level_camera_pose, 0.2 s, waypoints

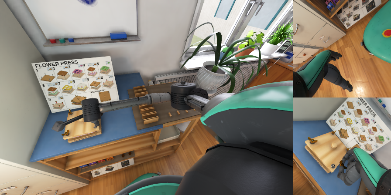R -238 470 283, 1 100 1, -58 0 81, 2, tips 17 34 106, 19 57 108, 7 45 63, -10 42 56, -22 42 51. L -327 912 -265, 2 92 -39, 52 -34 -78, 96, tips 15 12 123, 21 -106 124, 4 -106 125, -13 -107 122, -28 -104 102. Base. Head -33 43. Camera 1368, 2 71 70, 100 -3 0
R441617321501600501442500581002t500500500i500500500m500500500r500500500l500500500 L418728184502592461552466422096t500500500i500500500m500500500r500500500l500500500 B500500500 E500500

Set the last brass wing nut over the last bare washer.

R439621320501600501440500580000t501509496i501491495m500499501l501499500
